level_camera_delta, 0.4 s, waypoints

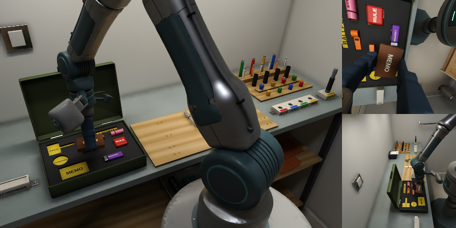R -227 584 663, 6 98 -19, 29 -20 -94, 51. Base. Camera 1572, 1 57 82, 100 -2 0

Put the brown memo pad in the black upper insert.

R453528456499480500497 B500500500
